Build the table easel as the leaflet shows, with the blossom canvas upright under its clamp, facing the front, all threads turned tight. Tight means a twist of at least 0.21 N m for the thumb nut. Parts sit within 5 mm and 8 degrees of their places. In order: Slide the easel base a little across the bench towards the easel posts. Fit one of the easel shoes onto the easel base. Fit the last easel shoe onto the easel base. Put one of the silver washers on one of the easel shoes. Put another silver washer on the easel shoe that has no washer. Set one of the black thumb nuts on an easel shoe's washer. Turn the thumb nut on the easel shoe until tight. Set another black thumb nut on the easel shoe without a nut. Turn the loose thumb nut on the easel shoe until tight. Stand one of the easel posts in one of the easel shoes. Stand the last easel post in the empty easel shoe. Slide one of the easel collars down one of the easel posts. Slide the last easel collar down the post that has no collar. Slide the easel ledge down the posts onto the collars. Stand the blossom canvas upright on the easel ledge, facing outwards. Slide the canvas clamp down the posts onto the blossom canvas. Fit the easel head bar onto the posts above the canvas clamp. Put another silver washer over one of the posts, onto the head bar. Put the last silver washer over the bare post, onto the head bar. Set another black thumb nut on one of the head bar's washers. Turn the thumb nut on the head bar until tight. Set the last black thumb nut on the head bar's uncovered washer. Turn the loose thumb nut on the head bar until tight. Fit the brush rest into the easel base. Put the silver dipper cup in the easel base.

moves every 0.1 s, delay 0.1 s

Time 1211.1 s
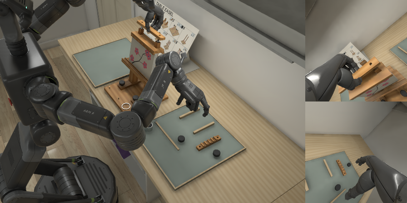C544 R532699446500600501588500452096t515490624i524604625m506604626r490540566l479539559e474665389 L494663536485599501416488448023t515473624i521435625m504435625r488439621l472438609e407628552

L497505499
L497505499
L497505500
L497505500
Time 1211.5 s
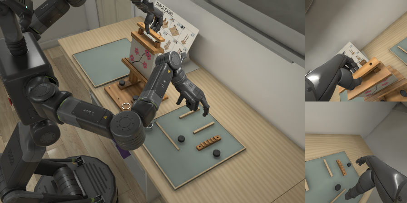C544 R532699446500600501588500452096t515490624i524604625m506604626r490540566l479539559e474664389 L493666536485599501416488448023t515473624i521435625m504435625r488439621l472438609e407629554

L497505500
L497505500
L497504500
hold
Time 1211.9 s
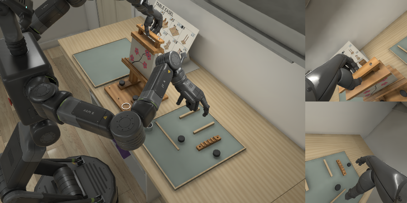C544 R532699446500600501588500452096t515490624i524604625m506604626r490540566l479539559e474664389 L493668535485599501416488448023t515473624i521435625m504435625r488439621l472438609e407629555

hold
Lt500488497i500506499m500505498
Lt500496499i500502499m500502499
L498500500t500501500i500499500m500499500l500499500
Lt500501500i500499500m500499500r500498500l500498500
Lt500502500i500498500m500498500r500497500l500497500
Lt500502500i500498500m500498500r500496500l500497500
Lt500505500i500495500m500494500r500494500l500493500
Lt500504500r500490501l500490500
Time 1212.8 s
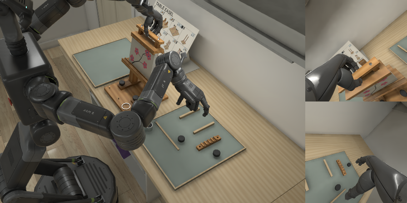C544 R532699446500600501588500452096t515490624i524604625m506604626r490540566l479539559e474665389 L493669535485599501416488448028t515476624i521432625m504432625r488436621l472435609e407630555

Lr500492501l501491500
hold
Li500499500
hold
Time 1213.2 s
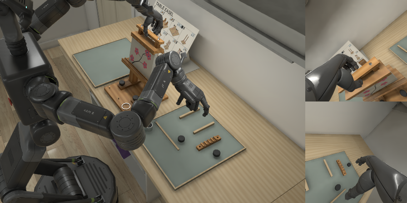C544 R532699446500600501588500452096t515490624i524604625m506604626r490540566l479539559e474664389 L493669535485599501416488448037t515480624i521427625m504427625r488427622l473425609e407630555

hold
hold
hold
Lt500499500
hold
L497499500
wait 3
Ri499500500m500499500
Ri497501500m499483498
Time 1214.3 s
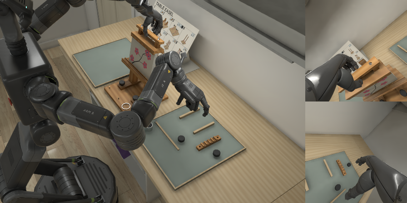C544 R532699446500600501588500452096t515490624i524604625m506604626r490540566l479539559e474664389 L493668535485599501416488448037t515479624i521427625m504427625r488427622l473425609e407630556

Rt500499500i494501500m498456485
Rt500498499i493501499m499445461
Rm501462455
Rm501485467
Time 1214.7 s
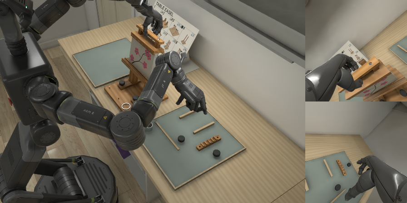C544 R532699446500600501588500452074t515488623i517603625m505550598r490540566l479539559e474664389 L493668535485599501416488448037t515479624i521427625m504427625r488427622l473425609e407630556

Rm501497487
Rm500499495
hold
hold
hold
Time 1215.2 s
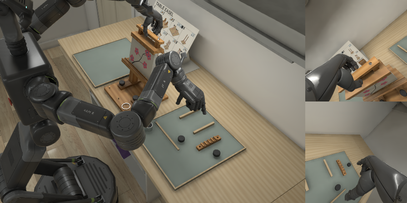C544 R532699446500600501588500452070t515488623i516601625m506543574r490540566l479539559e474664389 L493669535485599501416488448037t515479624i521427625m504427625r488427622l473425609e407630556

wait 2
R492505505502496501500t500504501i499500500 L496492504500501500500
R485512509505491501500t500513502i499494500 L494486508
R478519513508484502500t500518501i500489500 L488480515500502499500
R476521515510480503500t500515501i500489500 L482480520500503499500
R476522516512477504500t500512500i500489500 L473480531500505498500e473491530
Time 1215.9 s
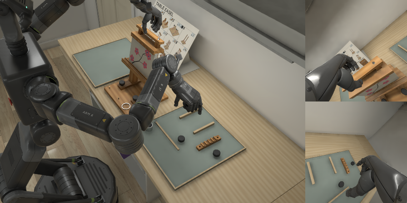C544 R528703449498600506592504461055t515499624i515594626m506543574r490540566l479539559e472666385 L491665538485599501415488449037t515479624i521427625m504427625r488427622l473425609e405628557

R478519515512477504500t500512500i500488500 L467483538499506498500e466493537
R481516512513477504500t500513500i500489500 L462487544499507498500e460497542
R483514511513477503500t500511500i500489500 L461491545499508498500e458503542
R485514510513477503500t500509500i500488500 L461497545499509498500e456509542
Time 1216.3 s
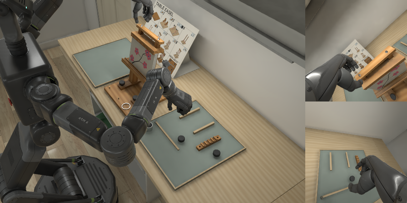C544 R520711455490598519599512492031t515515624i515579626m506543574r490540566l479539559e466670377 L480658551488599502411490455037t515479624i521427625m504427625r488427622l473425609e393626571

R486514509512476504500t500508500i500489500 L461501544499510497500e455513540
R487514509512476504500t500502500i500494500 L460505545499511497500e454517538
R487514509513476504500t500503500i500496500 L460508545499512497500e452522535
R486513510513477504500t500502499i500496499 L460511545499512497500e453524531
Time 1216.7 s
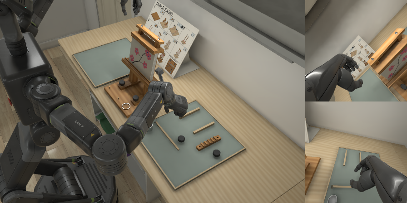C544 R514717459477593529596516524015t515525625i515567626m506543574r490540566l479539559e461671371 L466659568492600502406493467037t515479624i521427625m504427625r488427622l473425609e376630587

R486513510513477504500t501510498i501488497m500500498r500501498l500501499 L461513544499512497500e453525526
R486514511512477503500t500501500i500498500m501500500r500501500l500501500 L462515543499511498500
R486516511512477503500t500506499i500494499m500500499r500500499l500500499 L462517543499510498500
R484518512513477503500t499497501i499506501m500500501r500500501l500500501 L463518542499509498500
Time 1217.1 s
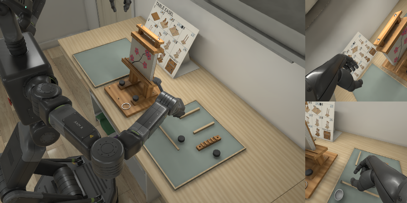C544 R509722463463586535583514555006t516531623i516559624m506543573r490541565l479539559e460673370 L452664585496600502402496482037t515479624i521427625m504427625r488427622l473425609e358640597

R483520513513476504500 L462519543499508498500
R481524515512477503500 L463518541499507498500
R481526516511479503500 L466515539499505498500
R484525512509484502500 L472511532499504499500e475512501
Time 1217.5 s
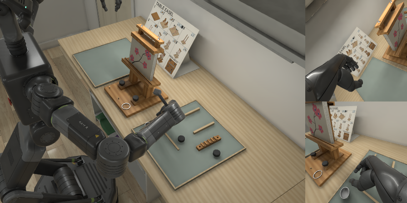C544 R502730469449579534562506578011t515528624i515564625m506543574r490541566l478539560e463678374 L439671601499600501400499493037t515479624i521427625m504427625r488427622l473425609e342650602

R489521507506488502500 L479506524500503500500
R495512503 L489502512
L495500504
hold
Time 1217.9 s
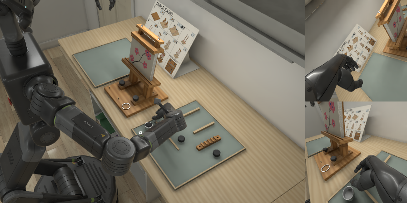C544 R497738472441574531547500588011t515528624i515565625m506543574r490541566l478539560e466684379 L430674611500600500400500498037t515479624i521427625m504427625r488427622l473425609e335654602

R499499499500500500500
hold
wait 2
L501499499
hold
